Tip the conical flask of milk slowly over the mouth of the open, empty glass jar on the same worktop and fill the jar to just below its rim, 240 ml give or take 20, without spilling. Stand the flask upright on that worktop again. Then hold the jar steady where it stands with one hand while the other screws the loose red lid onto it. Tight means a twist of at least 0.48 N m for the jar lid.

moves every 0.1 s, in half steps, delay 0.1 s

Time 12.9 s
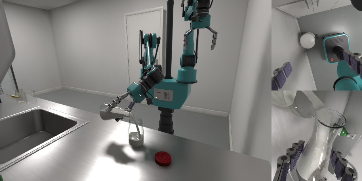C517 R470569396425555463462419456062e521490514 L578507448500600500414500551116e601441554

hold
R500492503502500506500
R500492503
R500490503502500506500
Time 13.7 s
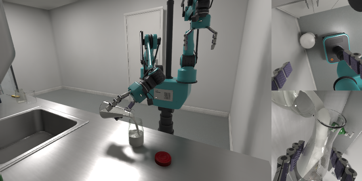C517 R469568396422552465466419453062e521491514 L578507448500600500414500551116e601441554

hold
R500492503502500506500
R500490503
R500490503502500506500
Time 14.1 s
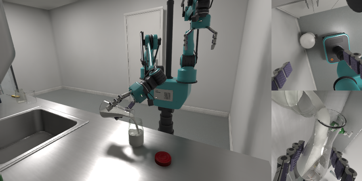C517 R470567396421550466469418452062e522492513 L578507448500600500414500551116e601441554

R500490503504500505500
R500492503504500505500
R500492503504500505500
R500492503502500506500
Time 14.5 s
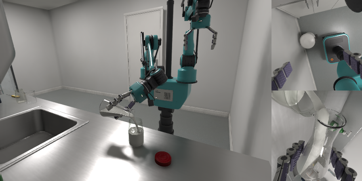C517 R470567396419549467471418450062e522493513 L578507448500600500414500551116e601441554

R501490502502500506500
R503490503502500506500
R503490503502500506500
hold
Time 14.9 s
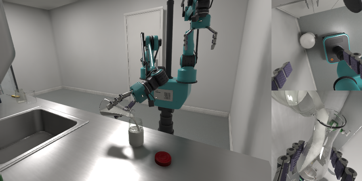C517 R470566396418547468473418449062e523494512 L578507448500600500414500551116e601441554

R500492503501500504500
R500492503503500503500
R500492503
R500492503501500502500
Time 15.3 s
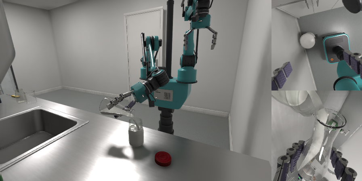C517 R470565396417545468475418448062e523494512 L578507448500600500414500551116e601441554

R500494503501500502500
R500494503
R500494503500500503500
hold
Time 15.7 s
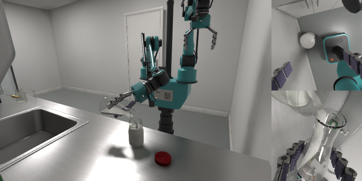C517 R470565395416545469476419447062e523494512 L578507448500600500414500551116e601441554

R500494503500500503500
R498494504501500502500
hold
R500494503501500502500
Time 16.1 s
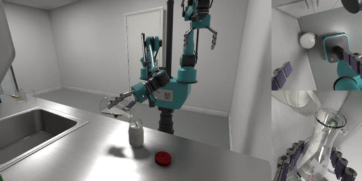C517 R470565395416544469477418447062e524495512 L578507448500600500414500551116e601441554

R500494503
R500498503499500498500
R498502504496500493500
R497508505490500485500
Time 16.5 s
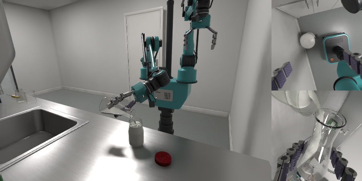C517 R470565395416544469477419447062e524495512 L578507448500600500414500551116e601441554

R497514505486500478500
R497520505482500470500
R498522504480500464500
R500524503477500461500
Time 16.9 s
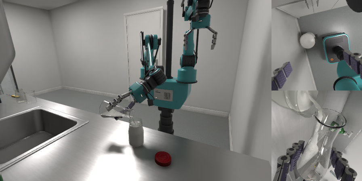C517 R470568396422552465466418453062e522492513 L578507448500600500414500551116e601441554

R500524503476500460500
R504524502476500460500
R504522502477500464500
R504512502485500476500
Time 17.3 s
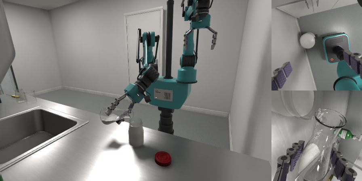C517 R470573396435563457448422464062e518487516 L578507448500600500414500551116e601441554

hold
R501498502498500494500
R500496503
hold
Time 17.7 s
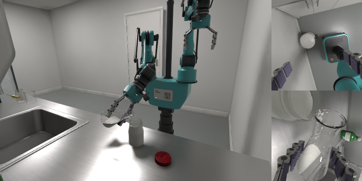C517 R470575395441566454442425468062e517485517 L578507448500600500414500551116e601441554

hold
hold
hold
hold
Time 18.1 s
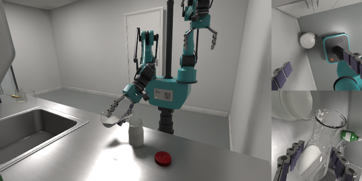C517 R470575395441566454441426468062e516485517 L578507448500600500414500551116e601441554

hold
hold
hold
hold
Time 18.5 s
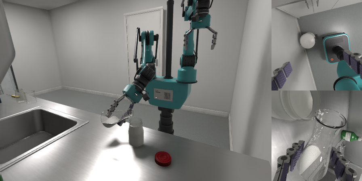C517 R470575395441566454441426468062e517485517 L578507448500600500414500551116e601441554

R503502500492500488500
R507510499483500475500
R509514498477500464500
R509512498475500458500
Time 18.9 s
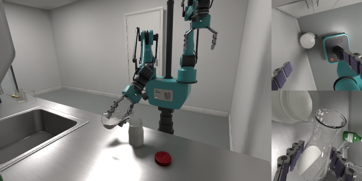C517 R471576395446568451435429472062e516484518 L578507448500600500414500551116e601441554

R507508499475500458500
R503506500475500458500
R498500504475500458500
R489498509475500458500
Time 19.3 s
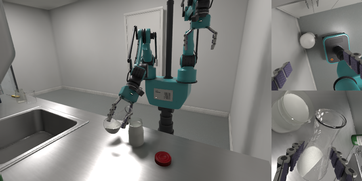C517 R472579394463571440420443482062e512481520 L578507448500600500414500551116e601441554

R476494518473504460500
R463492527470508462500
R445490537469512464500
R433490545470516465500
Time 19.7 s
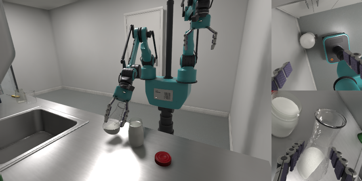C517 R468578397477568430408460492062e506479523 L578507448500600500414500551116e601441554

R422490551471518467500
R419492554474520467500
R419494554474522467500
R425496551477520467500
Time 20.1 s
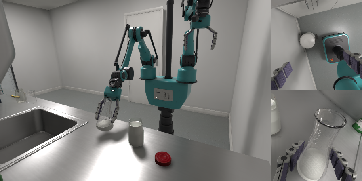C517 R456578405482559422402479507062e498477527 L578507448500600500414500551116e601441554

R433506545481518472500
R445518537485514476500
R463530527490510485500
R477534517495508491500
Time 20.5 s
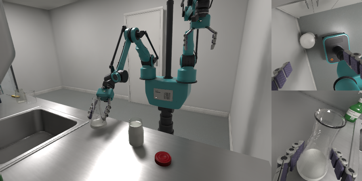C517 R445580412483553417402497518062e490478529 L578507449500600500414500551116e601441554

R491530508
R497524505499502498500
hold
R500504503
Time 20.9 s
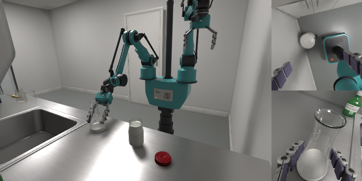C517 R443585413482552417402500521062e488482527 L578507448500600500414500551116e601441554

hold
hold
hold
hold
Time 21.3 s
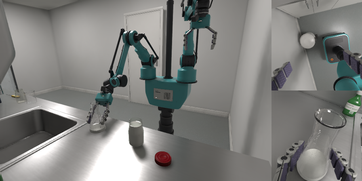C517 R443586413482552416402500521062e487483527 L578507449500600500414500551116e601441554

hold
R503498500
hold
hold
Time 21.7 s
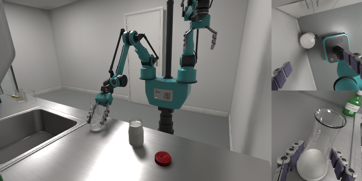C517 R443586413482552416402500521062e487483527 L578507449500600500414500551116e601441554

hold
hold
R501498502500500500540 L487512485498498501500
R501496504500500500540 L473526465496496501500
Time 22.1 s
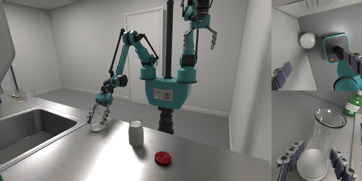C517 R443586413482552416402500521062e487483527 L578507449500600500414500551116e601441554

R505486522500500500540 L456544443493494504500
R508472543500500500540 L447556429491492505500
R513454570500500500536 L442562421491490505500
R522442587 L438566419490490506500
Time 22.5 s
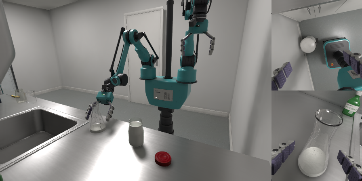C517 R444584417482552417402500521102e488481528 L571515439498600497412500548116e600441546

R542440588499496498500 L437568414490490506500
R562446578497494500500 L436568413490490506500
R590462546496488501500 L434568411488490505500
R610478514496484501500 L434568411488490505500
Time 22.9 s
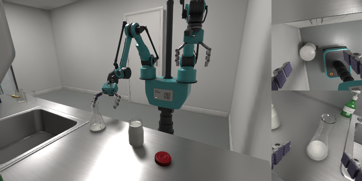C517 R451575430484551416402500519116e491469537 L560527424496600491410500543116e595443532

R622492479493480501500 L434570411488490505500
R621498459493480501500 L434570411488488505494
R614500439493480501500 L434570411488488505500
R606500430494480500500 L434568411488490505489
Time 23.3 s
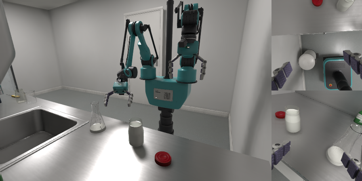C517 R470574427492548413400500509116e498467536 L549539409495599485407500537116e589447517

R594498422493480498500 L436568413488490505500
R581498422493482498500 L436568413488490505494
R566496430494484500500 L434568414488490505500
R551498443494488500500 L434568414487490503495
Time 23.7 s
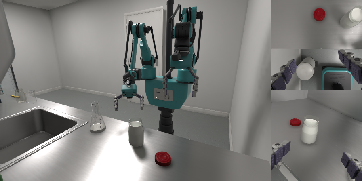C517 R486574414502546411400500498116e503470531 L538551394493598479405500531100e582456503

R532496464 L436568413487490503500
R515496484497496500500 L434566414487490503497
L437564417487490503500
L441558422490490504500
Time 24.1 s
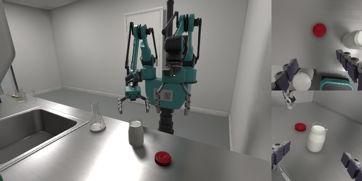C517 R491574407505544410400500494116e505473527 L527563378493596473403500525092e574468490

L450550432490492504500
L460540447491494502500
L475524468
hold
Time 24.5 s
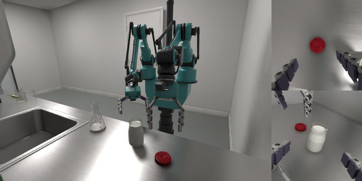C517 R491574407506544410400500494116e505473527 L519573367493594468402500521092e568481481

R501496504
hold
hold
hold
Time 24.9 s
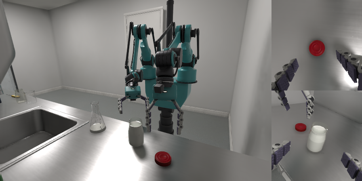C517 R491574408506544410400500494116e505473527 L518573366493594467402500520092e567483480

hold
hold
R498496501 L500492503
hold
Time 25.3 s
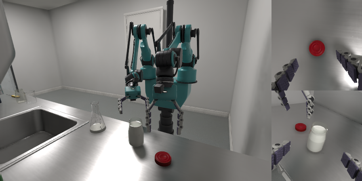C517 R491574408506544410400500494116e505473527 L518573366493594467402500521092e567483480

hold
hold
R500508482
R502518459 L500500503
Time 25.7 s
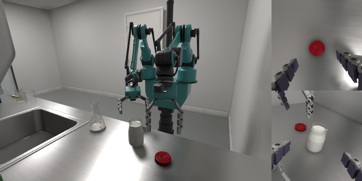C517 R491574407506544410400500494116e505473527 L518573366493594467402500521092e567483480

R505530435 L498520494
R504536422 L497546484
R506538421 L495566476
R505534427500500500487 L495574473
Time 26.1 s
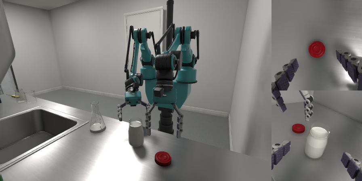C517 R492579397506544410400500494116e505480522 L518578364493594467402500521092e566486478

R503528439 L493570477
R502522451500500500473 L494560481498500501488
R501516462 L497546487
R502512472 L498532491
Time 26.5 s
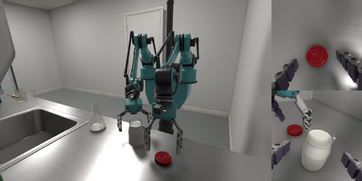C517 R492585386506544411400500493114e506490516 L517590360493594467402500521089e565496474

L499518496
R500500494
hold
R500496503500500500460 L500496503500500500467
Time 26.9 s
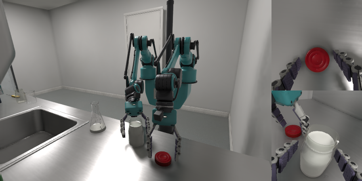C517 R492586383506544410400500494089e506493515 L517594359493594466402500521080e564500472

hold
hold
hold
L498492501
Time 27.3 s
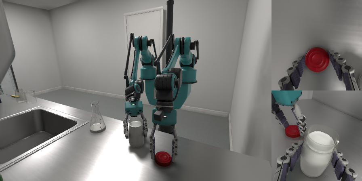C517 R493586383506544410400500493063e506493515 L517593359493594467402500521058e564501472

L498474501
L498454504
L498436504
L498434504
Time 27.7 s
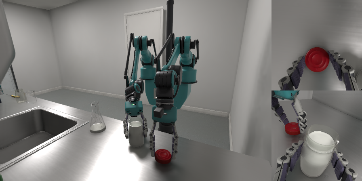C517 R493586383506544410400500493063e506493515 L517589359493594467402500521058e565499472

L500450503
hold
hold
hold
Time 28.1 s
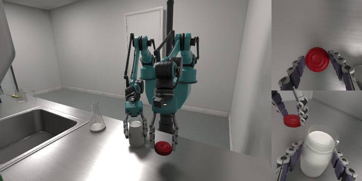C517 R493586383506544410400500493063e506493514 L517582359493594467402500521058e565495474

hold
L492474509500494500500
L486452517500486500500
L474426528500476500500
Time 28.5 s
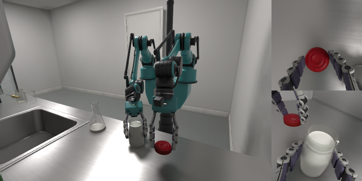C517 R493586383506544410400500493063e506493515 L516581359493594467402499519058e565495474

L465414538499466498500
L455410549499456498500
L446416557499448498500
L443430562500444500500
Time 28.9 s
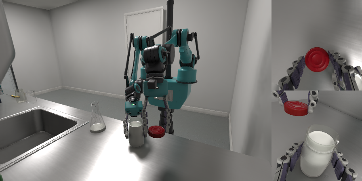C517 R493586383506544410400500493063e506493515 L510567365500594466400500499058e562489479

L441446564500442500500
L441462564500442500500
L441476564500440500500
L443490562500440500500
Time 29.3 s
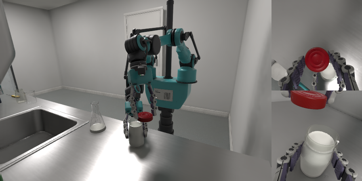C517 R493586383506544410400500493063e506493514 L501559375511594468406500466058e556487483

L448504556500444500500
L465518538500456500500
L483526520500472500500
L497522508500486500500
